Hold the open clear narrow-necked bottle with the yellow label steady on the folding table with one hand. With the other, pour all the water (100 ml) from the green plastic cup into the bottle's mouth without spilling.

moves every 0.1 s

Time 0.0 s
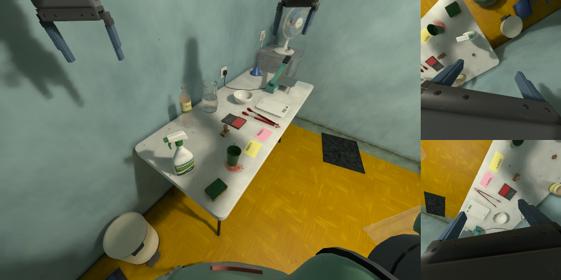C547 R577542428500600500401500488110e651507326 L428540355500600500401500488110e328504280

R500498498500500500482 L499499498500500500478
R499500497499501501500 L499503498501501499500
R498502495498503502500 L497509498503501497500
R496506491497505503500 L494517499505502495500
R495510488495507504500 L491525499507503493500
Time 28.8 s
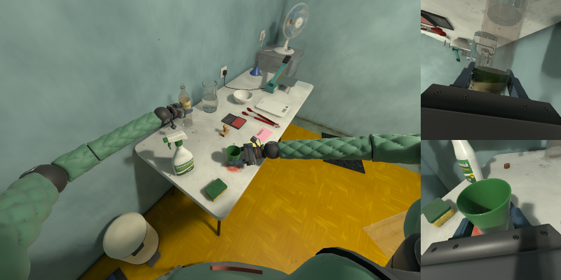C547 R525669375406534505505500600066e668583315 L464648456548536580414501551063e361621311

hold
L499498499
hold
hold
hold
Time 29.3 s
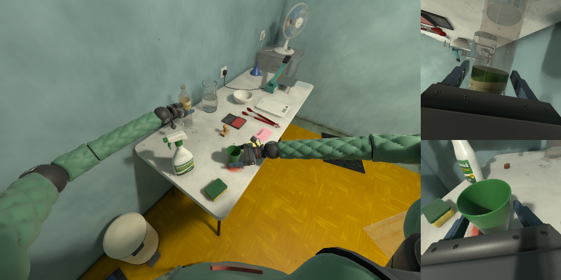C547 R525669375406534505505500600091e668583315 L464648456548536580414501551088e361620311

hold
hold
hold
hold
R503497498 L498497495
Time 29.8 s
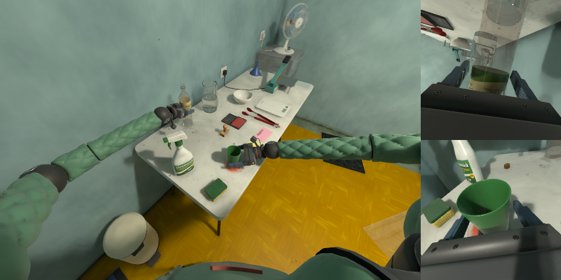C547 R525669375406534505505500600091e668583315 L464648456548536580414501551088e361620311

R512494498 L494493488
R522488498e509489491 L488487479
R533481497e514481485 L483479470
R538473496 L479473466
R537467497 L480467466
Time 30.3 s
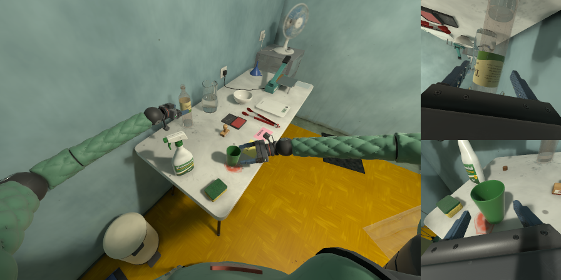C547 R540660374406534505506500600091e675575306 L456639443548536580414501551088e350619303

R532466497 L483466471
R525467499 L487466479
R516471499 L491471486
R509477499 L495477491
R505484499 L496484494
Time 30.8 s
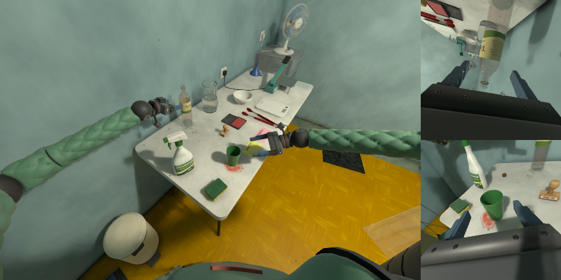C547 R550646374406534505506500600091e682566295 L451624435548536580414501551088e341612297

R501492499 L498491497
R499496499
hold
hold
hold
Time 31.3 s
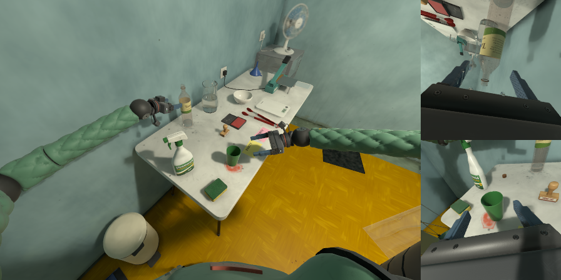C547 R551645374406534505505500600091e683566294 L451623435548536580414501551088e340611296

hold
hold
hold
hold
hold
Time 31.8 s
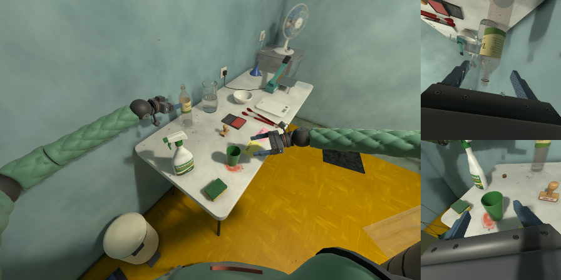C547 R551645374406534505505500600091e683566294 L451623435548536580414501551088e340611296

hold
hold
hold
hold
hold
